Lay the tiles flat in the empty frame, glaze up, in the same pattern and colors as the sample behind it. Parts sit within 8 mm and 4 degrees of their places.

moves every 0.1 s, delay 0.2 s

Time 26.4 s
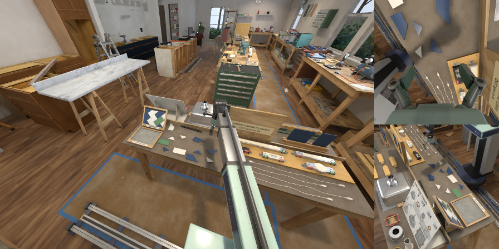C541 R556661418499600501557500582096e556607393

hold
B500502500
B500509500
B500518500
B500527500
B501536500
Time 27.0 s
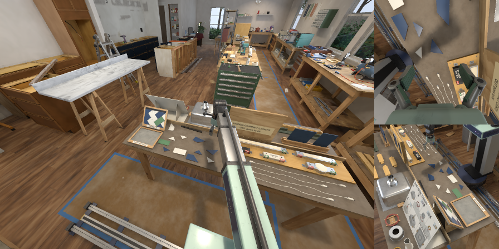C541 R555661418499600501557500582096e556607393

B501544500
B500551500
B501557500
B501562500
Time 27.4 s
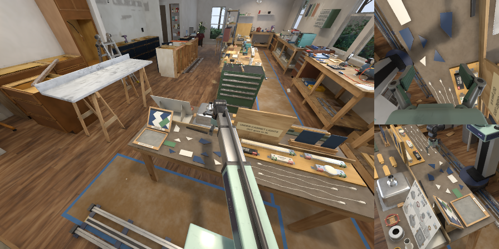C541 R548665416499600501557500582096e550611390

B501566500
B501569500
B501571500
B501572500
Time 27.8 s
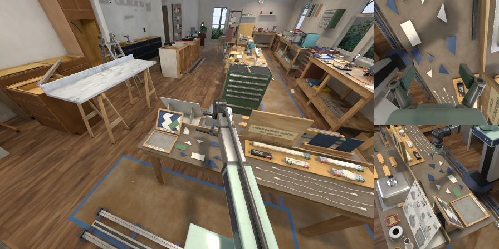C541 R544664417499600501557500582096e548610390

B501572500
B501570500
B501567500
B500563500
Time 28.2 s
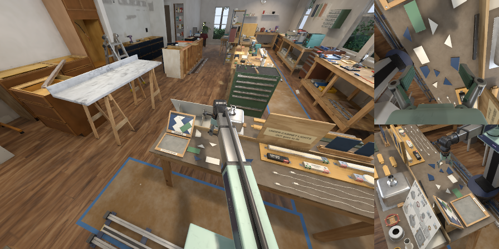C541 R547664417499600501558500582096e550610390

B500558500
B501552500
B501545500
B500538500
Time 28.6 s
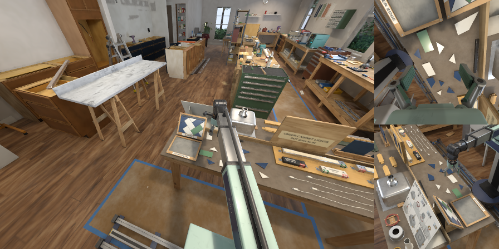C541 R551660423499600501557500582096e553606396

B500529500
B501520500
B501511500
hold
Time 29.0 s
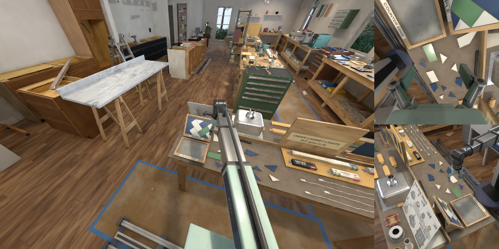C542 R549663419499600501557500583096e551609393

hold
hold
hold
hold
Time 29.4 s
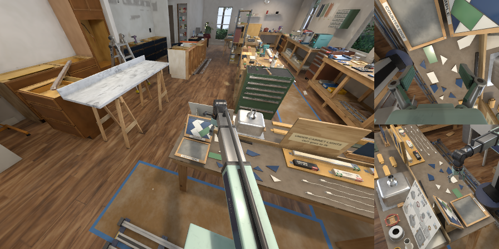C541 R547664415499600501557500582096e547610390

R500498500503502501500
R501496500507504502500
R504493499513507504500
R507492497517511506500
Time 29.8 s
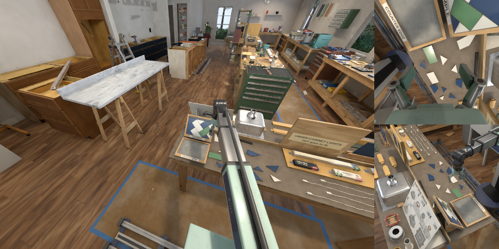C541 R547664415499600502558499582096e547610389

R512492495522515509500
R515493493525519511500
R518494491527522513500
R520496490528523514500
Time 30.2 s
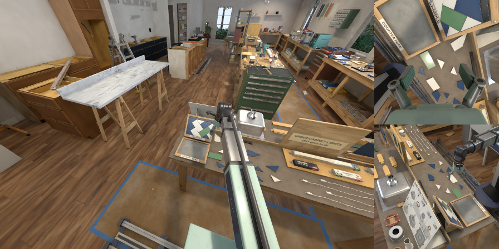C541 R549662414493597522568488572096e551609379

R520497490527524515500
R521498490526524516500
R521498490525524517500
R521499490524524517500
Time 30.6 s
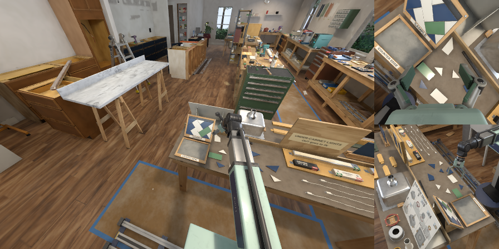C541 R556660411489584553587482547096e559614359

R519500490521522516500
R517501491518519515500
R513502494513514512500
R509503496509510509500
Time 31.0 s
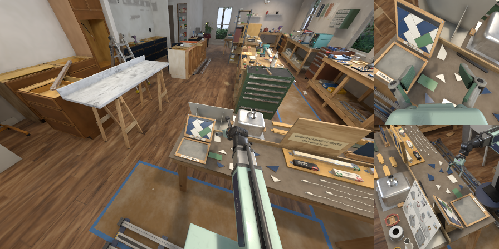C541 R562660408491565575598492519096e563623342

R505502498
R502501499503503502500
hold
hold
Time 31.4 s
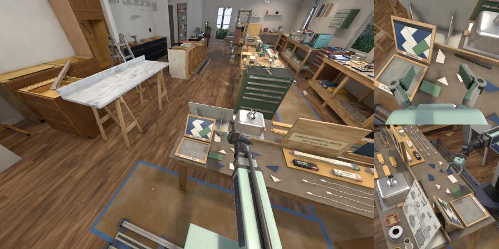C541 R565661407494557582600500507096e564628335

hold
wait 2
R506504497498498498460
R514508493495496496460
R526515487492492493460
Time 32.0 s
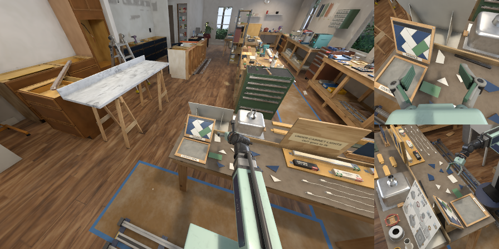C541 R565661407494556583600500507096e564629335

R537520481489489491460
R549527474486485490476
R558531470484481490500
R564534467484477491500
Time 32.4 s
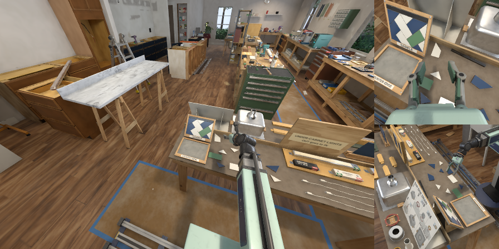C541 R574666402492564577599493516050e570629335

R566535466485474493500
R567536465487472496500
R567536464489471499500
R566536465493470503500
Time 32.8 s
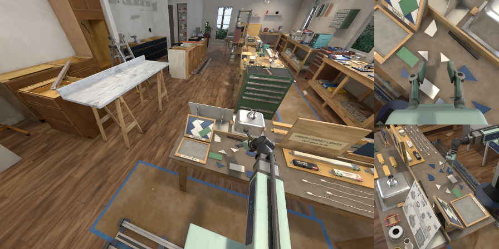C541 R595677392481577561590489542049e591632334

R565536465496469506500
R562540467499468509500
R557544470502467511500
R545545476504470512500
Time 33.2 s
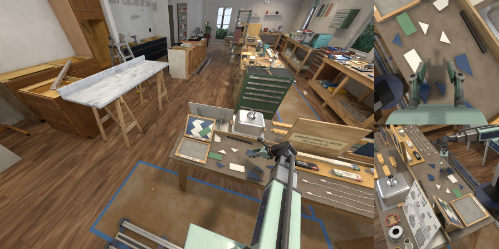C541 R616689380460580545571496570049e619639335

R532542483505474512500
R518534490505481510500
R508525495504486508500
R503515498
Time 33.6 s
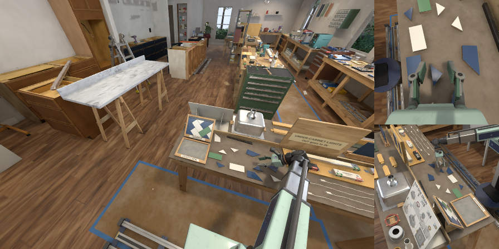C541 R630701373439572533548500588049e646655337

hold
hold
hold
R500500500
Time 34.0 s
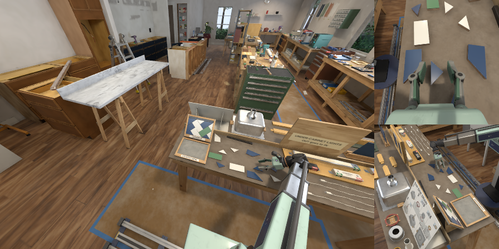C541 R632708371431567527536500593049e653664339

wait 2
R500506500
R500512500499499500500
R501518500
R501521500
R501520500
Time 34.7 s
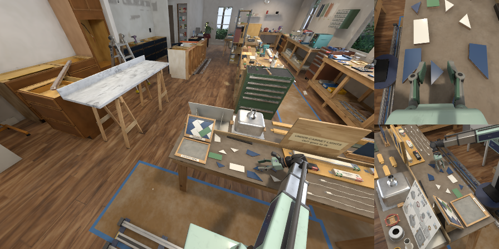C541 R632709371431567527536500593049e654665339

R500516500
R500510500
hold
hold
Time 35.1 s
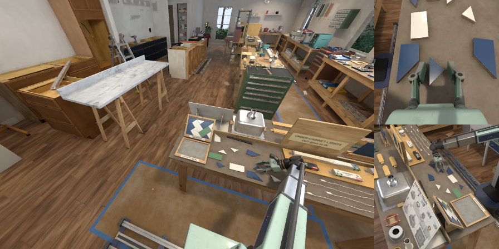C541 R632716371430567526536500593049e654671340

hold
hold
R500500500500500500460
R500500500500500500460
R500500500500500500460
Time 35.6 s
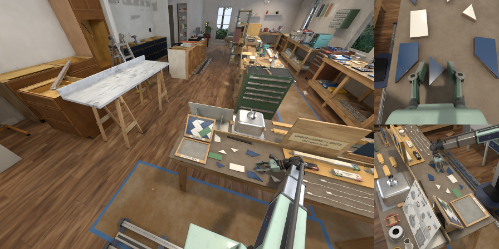C541 R632717371431567526536500593049e654672340

R500500500500500500490
R500500500500500500490
R500500500500500500490
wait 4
R500492500501501499500
R498484501502501498500
R491472503503502497500
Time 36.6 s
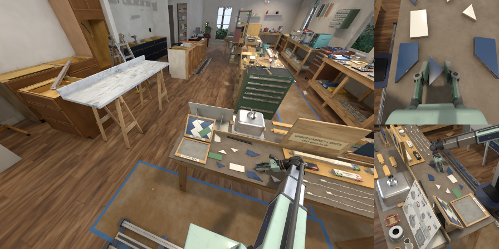C541 R632717371431567526536500593035e654672340

R479466505503503496500
R460468510502503496500
R443475514502502496500
R430485518
